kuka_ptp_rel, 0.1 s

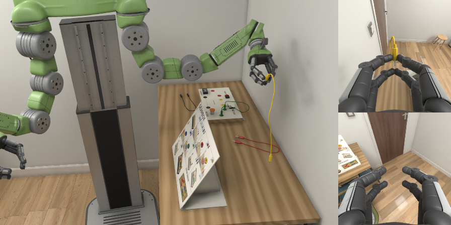R joints 33 0 31 100 109 -132 89, 534 -240 365, 57 63 -53, 74 -67 0, 34, tips 18 -25 147, 18 25 147, -18 25 146, -18 -25 146. L joints 85 20 55 50 122 -142 88, 342 661 469, 85 -14 -51, -14 -99 3, 6, tips 18 11 146, 18 -11 146, -18 -5 146, -18 6 145. Torso joints 828. Base. Camera 1337 140 980, -85 12 -51, 17 98 -5

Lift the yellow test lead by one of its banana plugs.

R: GRIP(34.1)
L: PTP_REL {A1 -1.62, A2 0.32, A3 1.67, A4 -0.81, A5 2.12, A6 -1.08, A7 1.53}
L: GRIP(0.0)
